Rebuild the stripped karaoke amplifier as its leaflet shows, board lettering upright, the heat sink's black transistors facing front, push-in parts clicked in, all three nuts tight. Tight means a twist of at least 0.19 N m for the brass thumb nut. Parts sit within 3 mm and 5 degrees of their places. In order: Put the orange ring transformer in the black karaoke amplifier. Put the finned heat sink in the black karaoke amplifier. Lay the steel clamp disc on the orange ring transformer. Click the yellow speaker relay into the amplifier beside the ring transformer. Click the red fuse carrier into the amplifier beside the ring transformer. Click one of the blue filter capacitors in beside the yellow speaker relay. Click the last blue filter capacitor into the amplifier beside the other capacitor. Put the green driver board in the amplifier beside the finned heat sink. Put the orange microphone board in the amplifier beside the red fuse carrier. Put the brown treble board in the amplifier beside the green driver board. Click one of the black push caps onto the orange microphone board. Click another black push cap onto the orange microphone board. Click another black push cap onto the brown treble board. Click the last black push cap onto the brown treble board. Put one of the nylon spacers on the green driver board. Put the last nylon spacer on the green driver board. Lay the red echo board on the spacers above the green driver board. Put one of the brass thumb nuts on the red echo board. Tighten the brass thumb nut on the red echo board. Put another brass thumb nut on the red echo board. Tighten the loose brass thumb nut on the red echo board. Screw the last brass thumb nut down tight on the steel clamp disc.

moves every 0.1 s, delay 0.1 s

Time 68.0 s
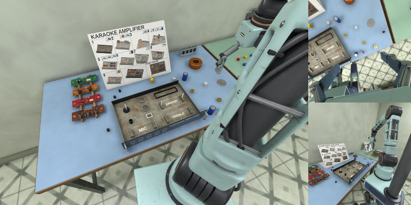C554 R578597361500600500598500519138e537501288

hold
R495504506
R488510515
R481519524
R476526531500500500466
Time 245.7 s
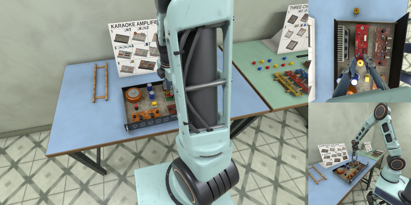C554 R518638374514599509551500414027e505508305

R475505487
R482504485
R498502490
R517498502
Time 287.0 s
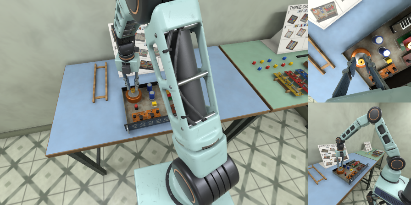C554 R469637376500600500599500489028e497514312

R507500493
R509500515
R505500529
R500500524
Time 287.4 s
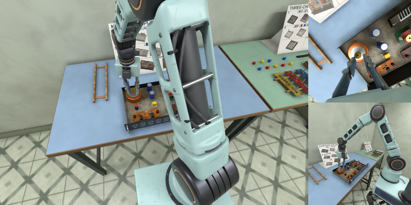C554 R470637373500600500599500489029e499512311

R494500508
R492499486
R495500471
R501500475
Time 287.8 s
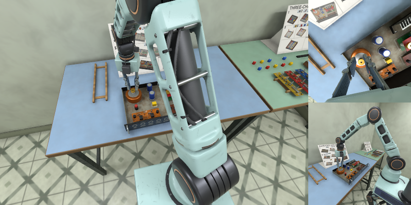C554 R469637376500600500599499489028e497514312

R507500492
R509500515
R505500529
R500500525
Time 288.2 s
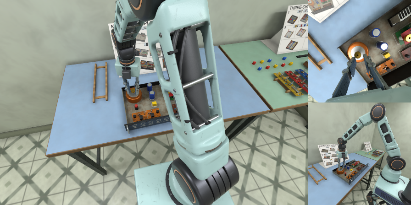C554 R470637372500600500599500489029e499512311

R494500508
R492500486
R495500472
R501500476
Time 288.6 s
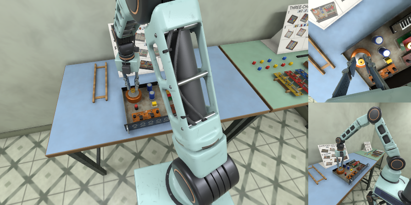C554 R469637376500600500599500489028e497514312

R507499492
R509500515
R506501529
R506501524
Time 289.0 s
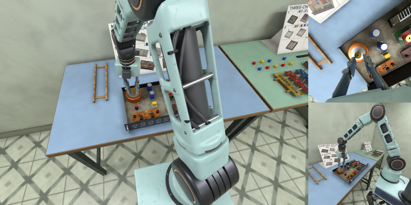C554 R469637373500600500599500489029e499512311

hold
hold
R504500501
R502500500
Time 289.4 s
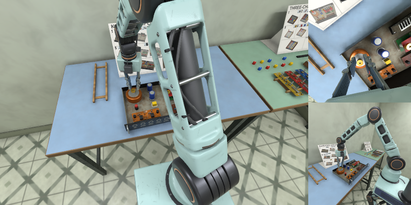C554 R470637378499600500599501489029e499515314

R497500500
R492500498
R491500485
R496500472
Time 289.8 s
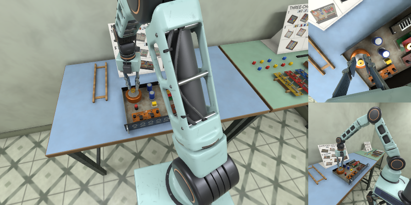C554 R469637378500600500599500489028e497515314

R500500474
R507500491
R509500515
R505500529
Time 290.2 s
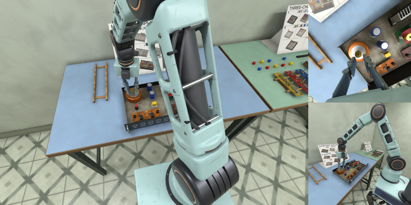C554 R469637371500600501599500489028e499512309

R500501527
R494501510
R492500486
R496500471
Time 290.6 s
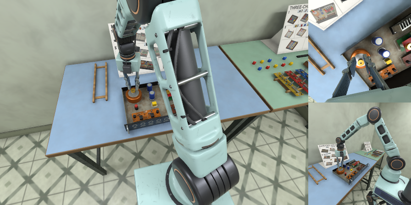C554 R469637378500600500599500489028e497515314

R501499475
R507499490
R508500507
R505501515
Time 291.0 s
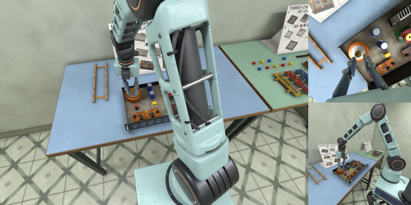C554 R469637370500600501599500489028e499511309

R502501516
R499501508
R498500503
R499500501500500500490
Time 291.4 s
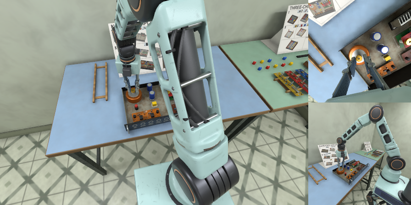C554 R469637374500600500599500489028e498513311

R500501500500502500500
R500500500500504500500
R501500500500507500500
R501500500500509500500
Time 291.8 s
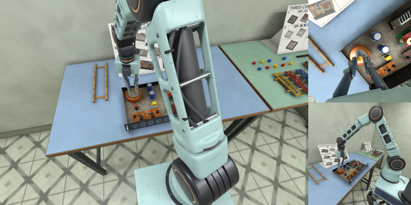C554 R469637374500600500599500486023e498513312

R501500500500512500500
R501500500500515500490
R501500500500511499500
R501500500500506499500
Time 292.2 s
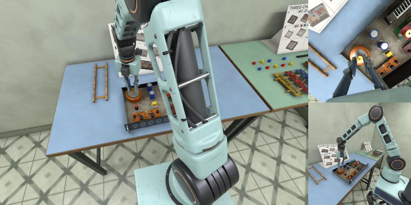C554 R469637374499600500595501470024e497513311

hold
hold
hold
hold
R501500500500512500500
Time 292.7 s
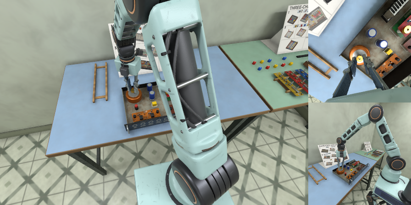C554 R469637374500600500594500466023e497513311

R501500500500521500500
R501500500500521500500
R501500500500516499500
R501500500500509499500
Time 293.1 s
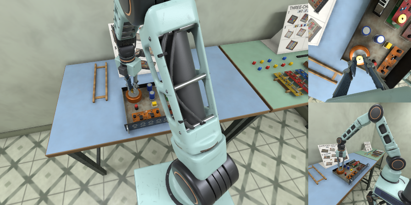C554 R469637374499600500583501444024e495513310

R501500500500504500500
hold
hold
R500500499500512500500
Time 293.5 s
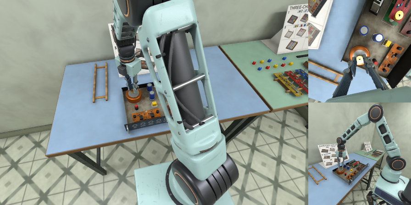C554 R469637375500600500580500440024e495514310

R500500499500521500500
R500500500500520499500e491501496
R501500500500515499500
R501500500500509500500
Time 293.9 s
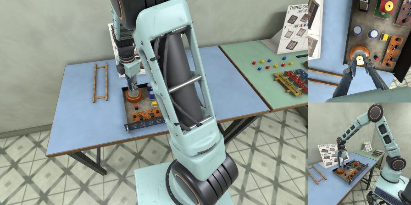C554 R469637375500600500563500422023e492514309

hold
hold
R500500499500510500500
R500500499500519500500
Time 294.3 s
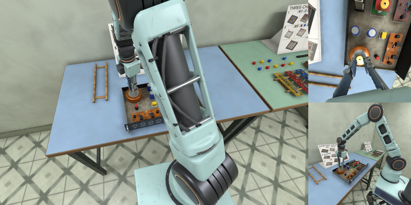C554 R469637375500600500557500418023e492514308

R500500499500518499500
R500500500499514500500
R501500500499509500500
R501500500500505500500
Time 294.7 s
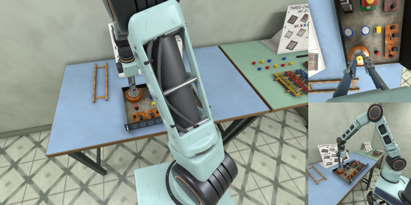C554 R469637374500600500536500407023e490514308

hold
hold
R500500500500501500510
R500500500500501500507
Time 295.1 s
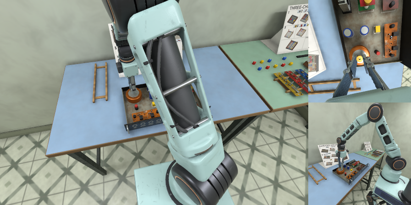C554 R469637374500600500534500406023e490514308

hold
R500500500
R500498500
R500488500
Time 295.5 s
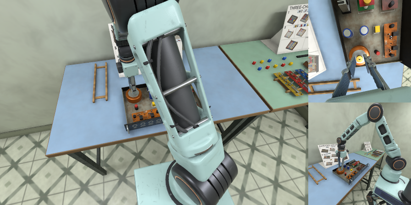C554 R469637374500600500533500406030e490514308

R500476499
R502465495
R505459490500500500530
R508459484
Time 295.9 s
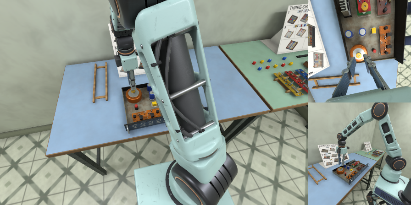C554 R470625373499600500533501406030e493510303

R510462479
R512467476
R513472476
R510481480499500499500
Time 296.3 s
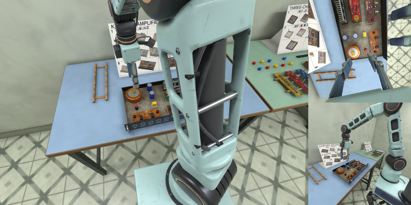C554 R474609363499600501533501406060e502503291

R507488487
R503494494
hold
hold
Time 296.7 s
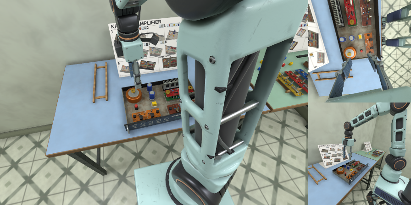C554 R477604359500600500533500406060e508500284

hold
hold
hold
hold
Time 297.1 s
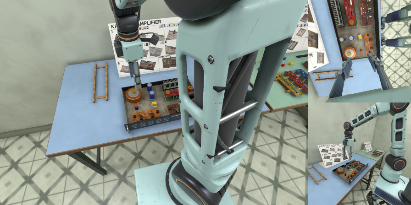C554 R477605359500600500533500406060e508500284

hold
hold
hold
hold
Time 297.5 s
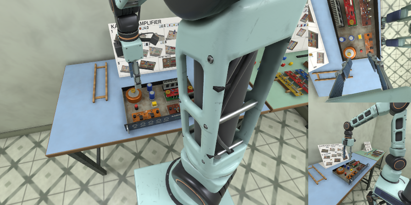C554 R477605359500600500533500406060e508500284

done
